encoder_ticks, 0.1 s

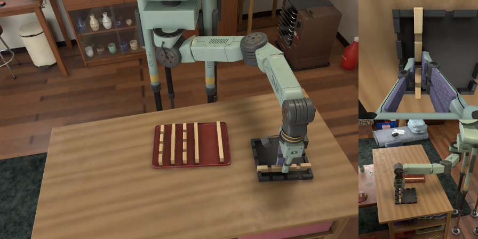R joints -77 105 92 64 76 94 92, 681 445 31, 0 1 -100, -98 -18 -1, 11. Torso joints 529. Base. Camera 1330 286 906, -67 -18 -72, -17 98 -8
1171,3239,3093,2779,2917,3123,3100,11,529,0,0,2048

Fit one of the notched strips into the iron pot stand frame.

1171,3239,3093,2780,2917,3122,3099,27,529,0,0,2048
